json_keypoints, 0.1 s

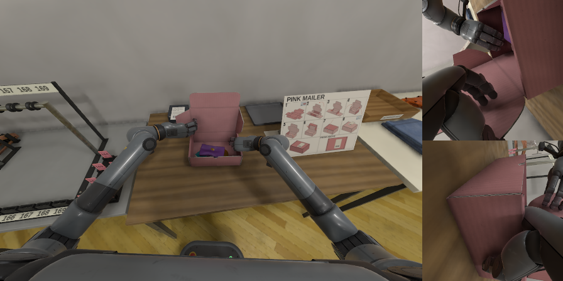R 587 -117 814, 68 10 -72, -9 99 5, 3, tips 16 37 123, 24 56 124, 6 57 124, -14 58 121. L 611 139 923, 93 -15 -35, 16 99 1, 65, tips 16 -5 123, 27 -86 125, 6 -86 125, -16 -86 121. Base. Head 2 49. Camera 125 4 1381, 65 2 -76, 3 -100 0
{"right": {"points": [504.5, -129.0, 900.9, 587.6, -128.4, 813.6, 585.5, -105.2, 814.9], "thumb": [16.3, 36.6, 123.0], "index": [24.3, 56.0, 124.0], "middle": [5.6, 57.0, 124.1], "ring": [-13.6, 57.9, 120.7]}, "left": {"points": [499.9, 157.1, 964.6, 618.0, 181.0, 923.7, 604.1, 97.2, 922.6], "thumb": [16.3, -4.7, 123.1], "index": [27.1, -86.0, 124.6], "middle": [5.6, -86.2, 124.6], "ring": [-16.1, -86.4, 120.7]}, "base": [0.0, 0.0, 0.000], "head": [0.032, 0.861]}

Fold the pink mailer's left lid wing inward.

{"right": {"points": [503.5, -129.9, 891.5, 588.0, -127.2, 805.7, 586.0, -107.3, 806.8], "thumb": [21.9, 68.8, 107.5], "index": [23.4, 39.5, 116.3], "middle": [5.6, 47.5, 119.4], "ring": [-13.6, 53.8, 119.2]}, "left": {"points": [490.3, 133.6, 963.7, 603.1, 175.4, 923.4, 603.3, 93.2, 922.7], "thumb": [16.7, -7.5, 123.4], "index": [27.6, -86.1, 124.6], "middle": [5.6, -86.4, 124.7], "ring": [-16.6, -86.4, 120.8]}}
